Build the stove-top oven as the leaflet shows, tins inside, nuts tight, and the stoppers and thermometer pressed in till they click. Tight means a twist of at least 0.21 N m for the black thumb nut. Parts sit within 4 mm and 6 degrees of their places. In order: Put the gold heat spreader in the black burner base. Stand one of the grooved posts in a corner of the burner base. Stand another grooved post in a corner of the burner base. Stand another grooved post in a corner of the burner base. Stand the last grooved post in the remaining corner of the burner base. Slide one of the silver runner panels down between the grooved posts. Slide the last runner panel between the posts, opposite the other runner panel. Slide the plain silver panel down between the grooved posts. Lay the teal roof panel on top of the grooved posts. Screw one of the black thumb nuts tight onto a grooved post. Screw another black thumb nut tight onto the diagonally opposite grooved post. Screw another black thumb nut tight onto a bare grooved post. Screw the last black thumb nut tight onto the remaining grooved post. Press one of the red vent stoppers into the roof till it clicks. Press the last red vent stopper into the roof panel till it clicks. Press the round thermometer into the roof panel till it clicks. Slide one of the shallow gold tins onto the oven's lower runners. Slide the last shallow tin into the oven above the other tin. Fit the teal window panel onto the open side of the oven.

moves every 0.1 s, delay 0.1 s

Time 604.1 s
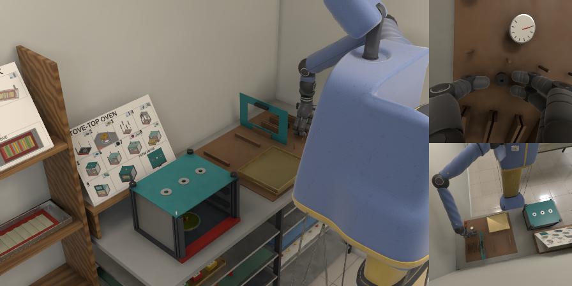C533 R605863828500600498444499417039t500469659i515529660m485530660e665704768

hold
hold
R500498499
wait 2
Rt500508500i500492500m500492500
Rt500512500i500488500m500488500
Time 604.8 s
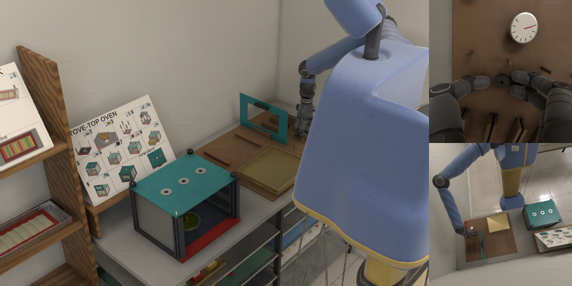C533 R605864828501600499444499417039t500469659i515529660m485530660e664705768

Ri500488500m500488500
Rt500508500i500495500m500494500
Rt500495500i500500499m500495500
Rt500498498i500497498m500498499
Rt500506494i500490495m500492496
